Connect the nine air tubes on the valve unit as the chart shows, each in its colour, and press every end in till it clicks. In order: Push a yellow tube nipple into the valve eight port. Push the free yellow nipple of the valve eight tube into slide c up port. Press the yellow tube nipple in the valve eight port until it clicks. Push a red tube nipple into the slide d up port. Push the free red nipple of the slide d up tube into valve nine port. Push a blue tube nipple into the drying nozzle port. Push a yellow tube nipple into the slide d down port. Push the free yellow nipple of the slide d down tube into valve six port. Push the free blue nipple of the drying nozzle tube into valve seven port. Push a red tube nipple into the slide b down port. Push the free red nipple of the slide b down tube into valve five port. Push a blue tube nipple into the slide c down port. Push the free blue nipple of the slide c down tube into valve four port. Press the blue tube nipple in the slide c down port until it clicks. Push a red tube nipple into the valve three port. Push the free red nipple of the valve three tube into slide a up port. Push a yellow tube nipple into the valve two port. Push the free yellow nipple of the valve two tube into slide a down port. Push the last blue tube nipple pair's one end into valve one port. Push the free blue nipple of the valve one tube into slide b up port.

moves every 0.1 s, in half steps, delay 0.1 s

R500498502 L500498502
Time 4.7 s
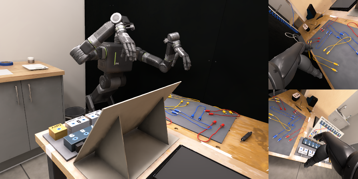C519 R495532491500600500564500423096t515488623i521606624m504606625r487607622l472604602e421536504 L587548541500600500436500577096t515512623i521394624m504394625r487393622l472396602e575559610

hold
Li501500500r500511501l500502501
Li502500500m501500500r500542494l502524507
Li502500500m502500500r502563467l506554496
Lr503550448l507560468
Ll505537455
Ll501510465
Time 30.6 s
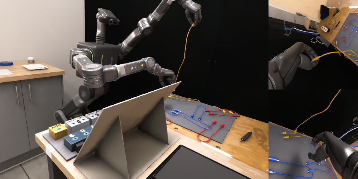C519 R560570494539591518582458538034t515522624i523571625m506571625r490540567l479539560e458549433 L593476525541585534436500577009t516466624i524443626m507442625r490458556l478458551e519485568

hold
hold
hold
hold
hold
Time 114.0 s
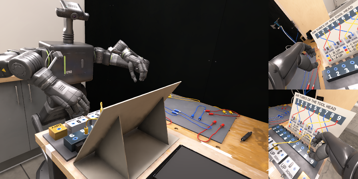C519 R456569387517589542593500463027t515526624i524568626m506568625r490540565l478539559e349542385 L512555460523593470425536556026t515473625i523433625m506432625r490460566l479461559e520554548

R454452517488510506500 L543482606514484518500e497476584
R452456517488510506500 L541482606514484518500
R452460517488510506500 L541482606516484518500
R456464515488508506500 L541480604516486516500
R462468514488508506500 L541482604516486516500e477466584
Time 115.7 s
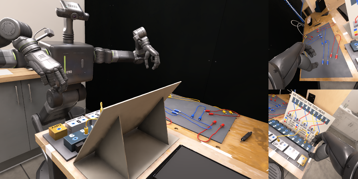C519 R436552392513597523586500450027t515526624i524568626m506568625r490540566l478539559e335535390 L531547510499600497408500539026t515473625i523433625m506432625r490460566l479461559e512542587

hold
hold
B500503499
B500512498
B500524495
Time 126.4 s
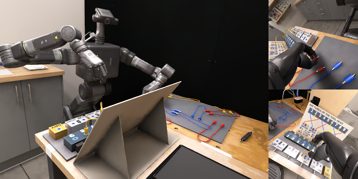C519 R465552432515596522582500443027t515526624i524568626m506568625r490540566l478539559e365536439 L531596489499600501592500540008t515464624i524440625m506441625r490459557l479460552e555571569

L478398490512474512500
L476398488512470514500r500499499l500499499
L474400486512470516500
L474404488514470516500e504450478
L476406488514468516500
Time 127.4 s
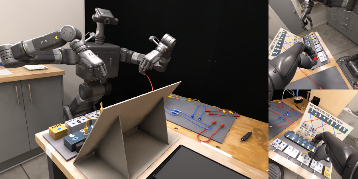C519 R465552432515596522582500443027t515526624i524568626m506568625r490540566l478539559e365536439 L517547482470594516559506580008t515464624i524440625m506441625r490458556l478458550e556549557

L476408490512468516500
L476412492512470516500
L478424492510474514500
L482436492510478510500e492454492
L486448496508482508500
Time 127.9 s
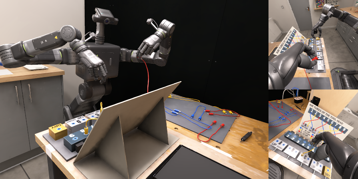C519 R465552432515596522582500443027t515526624i524568626m506568625r490540566l478539559e365536439 L511526479454587516536503593008t515464624i524440625m506441625r490458556l478458550e554536552

L490458498506486506500
L494476500502492504500
L498490502500498502500
hold
L500498504
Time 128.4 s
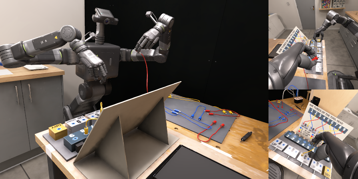C519 R465552432515596522582500443027t515526624i524568626m506568625r490540566l478539559e365536439 L509519478449585515529500596008t515464624i524440625m506441625r490458556l478458550e553530551

hold
hold
hold
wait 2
L500498504 B500500505
Lt500488496i499507497r500499500 B500500518
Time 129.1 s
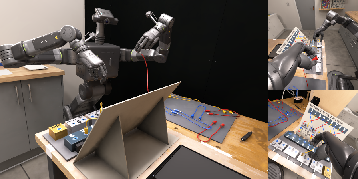C519 R465552432515596522582500443027t515526624i524568626m506568625r490540566l478539559e365536439 L509519478449585515529500596008t515464624i524440625m506441625r490458556l478458550e553530551

B499501536
B498502552
B498502562
B499501564
B499501560
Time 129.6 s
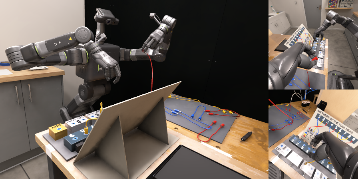C519 R482552438512596524589500455027t515526624i524568626m506568625r490540566l478539559e382536431 L519519490448585508515500599008t515464624i524441624m506441625r490457556l478458550e552530568

B499501549
B499501532
B499501514
hold
L498498504
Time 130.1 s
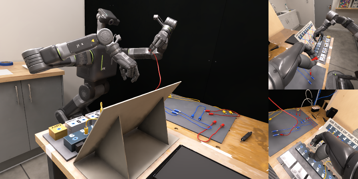C519 R499552447508596525595500468027t515526624i524568626m506568625r490540566l478539559e401536425 L528519503447585500500500600008t515464624i524441624m506441625r490457556l478458550e549530586

hold
hold
hold
hold
hold
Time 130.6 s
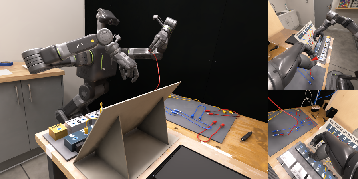C519 R499552446508596525595500468027t515526624i524568626m506568625r490540566l478539559e400536425 L528519503447585500501500600008t515464624i524441624m506441625r490457556l478458550e549530586

R502498506498500500500t500499500i500501500 L500496506t502488496i499506498
R518506516492494502500t500496500i500504500m500503500 L504482518
R538516530482488502500 L510466532
R557524543476482504500t500498500 L514460540
R567526549472480504500 L514464538
R571532553470480504500 L510468534
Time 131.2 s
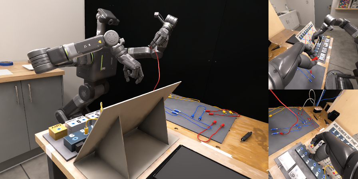C519 R505556451505599515597499475034t515522624i524571626m506571625r490540566l478539559e410535424 L529514508447585500500500600008t515464624i524441625m506441625r490457556l478458550e549528588

R573540559472482502500 L508468530
R571546563476484502500e600494513 L506472526
R571548565478484502500e600496519 L506476524
R569546563480486502500e598498525 L504484516
R565548563482488502500
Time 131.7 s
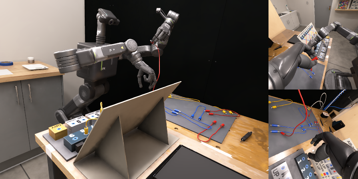C519 R524567464501600493600499491034t515522624i524572626m506571625r490540566l478539559e435533426 L532507515447585500501500600008t515464624i524441625m506441625r490457556l478458550e549524591

R557544557486492500500
R547536547488492500500 L496498502
R534528536490494500500
R526520528494494500500
R514512518
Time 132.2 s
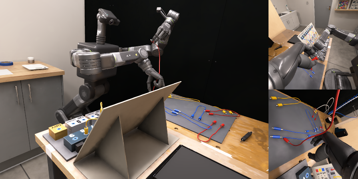C519 R538577477500598480600500500034t515522624i524572626m506571625r490540566l478539559e455535433 L532506516447585500501500600008t515464624i524441625m506441625r490457556l478458550e549523591

R504504508498500498500
hold
R498498500500500500500
hold
hold
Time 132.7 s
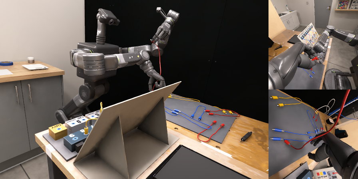C519 R540579479500598479600500501034t515522624i524572626m506571625r490540566l478539559e458536434 L532506516447585500501500600008t515464624i524441625m506441625r490457556l478458550e549523591

hold
hold
R496496502 L498498500
hold
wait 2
R498498504498488498500 L494498492
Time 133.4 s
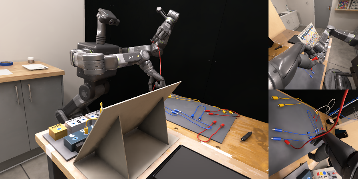C519 R540579479500598479600500501034t515522624i524572626m506571625r490540566l478539559e458536434 L532506515447585500501500600008t515464624i524441625m506441625r490457556l478458550e549523591

R496500508498476498500 L490498482
R494502510496466498500 L488498478
R494502510496462498500e482500490 L488498478
R494502510496462498500 L488498480
R494500512496460498500 L490498482
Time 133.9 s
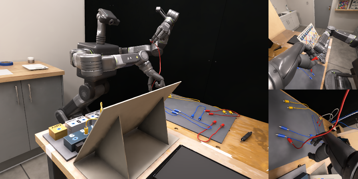C519 R540580480506597477598499522034t515522624i524572626m506571625r490540566l478539559e455536433 L531506511447585500501500600008t515464624i524441625m506441625r490457556l478458550e548523588

R496502514496460498500 L492498486
R496502512496460496500 L492498488
R496502510496460496500 L492498488
R494502510496460498500 L494498490
R494502512496460498500
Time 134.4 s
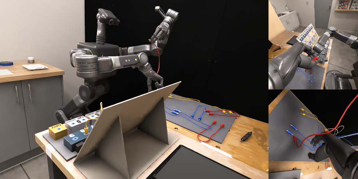C519 R539580483516596477584499554034t515522624i524572626m506571625r490540566l478539559e451538431 L529506507447585500501500600008t515464624i524441625m506441625r490457556l478458550e547522584

R496502512496462498500
R496502512496460498500
R496502512496460498500
R496502510496460498500 L498498502
R496502510496460498500
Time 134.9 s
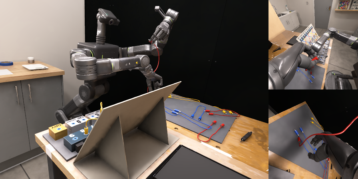C519 R539581486525595481560500580034t515522624i524572626m506571625r490540566l478539559e451541430 L529506506447585500501500600008t515464624i524441625m506441625r490457556l478458550e547522584

R496502510496460498500e508506504
R494502512496460498500
R496502510496462498500
R496502512496460498500
R496502510496460498500
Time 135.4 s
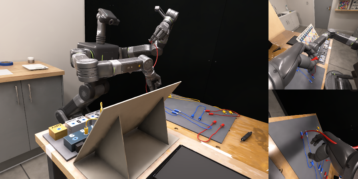C519 R538582488532594488529502596034t515522624i524572626m506571625r490540566l478539559e453543431 L528506506447585500501500600008t515464624i524441625m506441625r490457556l478458550e547522584

R496502510496460498500
R496502510496462496500
R496502512494460496500
R496502510494460498500
R498502510496462498500e526500516
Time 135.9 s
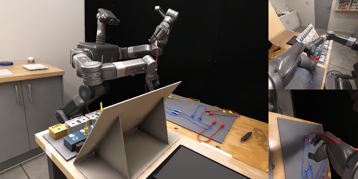C519 R538583491537593497494506600034t515522624i524572626m506571625r490540566l478539559e457546434 L529506506447585500501500600008t515464624i524441625m506441625r490457556l478458550e547522584

R498504510496462498500
R496502510494460498500
R496502510496460498500
R496502510496460498500
R498504510496460498500
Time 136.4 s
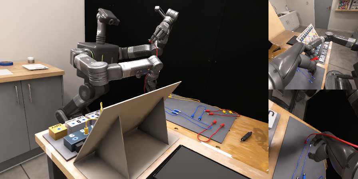C519 R538584493538592507460510591034t515522624i524572626m506571625r490540566l478539559e463547438 L529506506447585500501500600008t515464624i524441625m506441625r490457556l478458550e547522584

R498504510494462498500
R498504510494462498500e528492522
R498502510494460498500
R498502510496460498500
R498504510496462498500
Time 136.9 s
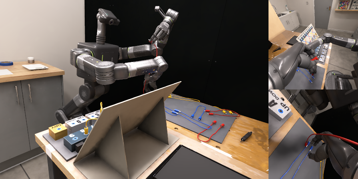C519 R537586496536592516431514571034t515522624i524572626m506571625r490540566l478539559e471547443 L529506506447585500501500600008t515464624i524441625m506441625r490457556l478458550e547522584

R498506510496462498500
R498506510494460498500
R498506510494460498500
R498506508496462498500
R498510506496466498500e520494522
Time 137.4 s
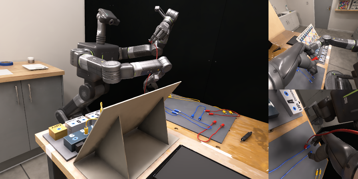C519 R537588499530592525411518542034t515522624i524572626m506571625r490540566l478539559e477547450 L529506506447585500501500600008t515464624i524441625m506441625r490457556l478458550e547522584

R500514504496472498500e516494518
R502524500498482498500
R504532494
R502524494
L496498500
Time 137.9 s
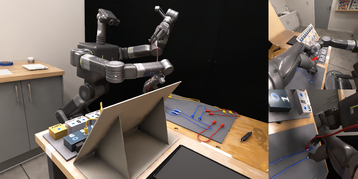C519 R538593499526592529405520523034t515522624i524572626m506571625r490540566l478539559e480547453 L529506506447585500501500600008t515464624i524441625m506441625r490457556l478458550e547522584

hold
R496498502
hold
hold
R496498502494490494500 L498498492
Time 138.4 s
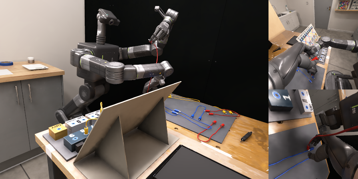C519 R538595499526592528405520523034t515522624i524572626m506571625r490540566l478539559e480548453 L528506506447585500501500600008t515464624i524441625m506441625r490457556l478458550e547522584

R494498504488480490500 L496498482
R490498508482474486500 L494498474
R488500508480472484500 L496498474
R488500508480470482500 L496498478
R488500508480470482500 L496498482
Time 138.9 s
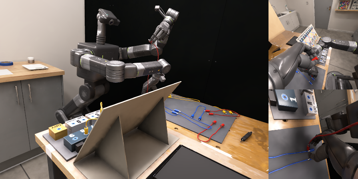C519 R536595500530593523405530504034t515522624i524572626m506571625r490540566l478539559e481546453 L528506502447585500501500600008t515464624i524441625m506441625r490457556l478458550e546521580

R488500508480470482500e500478500 L496498484
R488500508480470482500 L496498484
R488498508480470482500 L498498486
R488500508480470484500 L498498490
R490500506482472486500 L496498494t500495498i500501500
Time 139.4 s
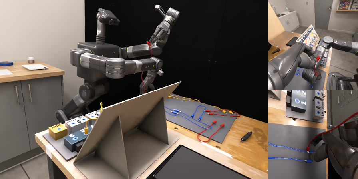C519 R534595501540591515414542473034t515522624i524572626m506571625r490540566l478539559e480541453 L528506497447585500501500600000t516456622i523445623m506446623r490457556l478458550e544520576

R492500506484476486500 Lt499507503i501496502m501497502r500503510l501503509
R500498500504506504500 L498498502i501499502
Lt499504501i500498501m500498501
Lt500494498i499503499m500503499r500499500l500499500
Lt501488496i499505498m499506498r500500497l501500497
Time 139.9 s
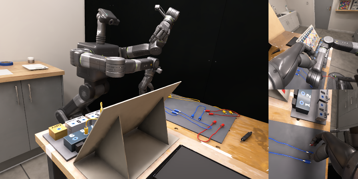C519 R534595501541590514418544464034t515522624i524572626m506571625r490540566l478539559e480541453 L528506496447585500501500600003t515461624i524443625m506444625r490460565l479461559e544519576

Lr500500497l501500497
Lt500507502i500500501m500497502r500501502l500500502
Lr500500502l500500502
L498498502i500499501r500500502
Lt500504501i501498500m500498500r500500501l500500501
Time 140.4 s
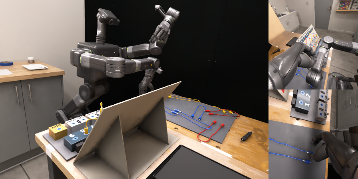C519 R534595502541590514417544464034t515522624i524572626m506571625r490540566l478539559e480541453 L528506496447585500501500600000t515460624i523445625m506445625r490460565l479461558e544519576

L510508516502494496500t500508500i501493500m500493499
L524520536504484492500t500512500i500488500m500488500
L541532558508474490500
L549538567508468488500
L555540573510466486500
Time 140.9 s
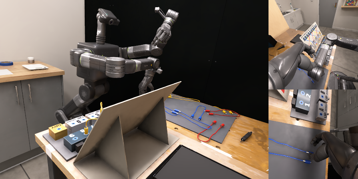C519 R534595501541590514417544464034t515522624i524572626m506571625r490540566l478539559e480541453 L533510502451587497490498600024t515472624i524434625m506433625r490460566l479461559e547522584

L553542571510466484500
L551542567510468484500
L549542563510468484500e503510580
L547542559510466484500e501512572
L545540555510466484500e497510566
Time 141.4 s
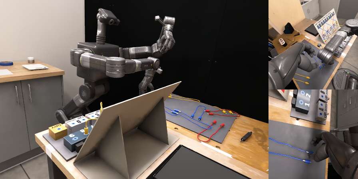C519 R534595502541590514417544464034t515522624i524572626m506571625r490540566l478539559e480541453 L547522520465593492461493592027t515474624i523432625m506432626r490460566l479461559e551527605

L541542548510468486500
L539538544510468484500
L536544538510466484500
L534542534510466484500
L532542530510466486500
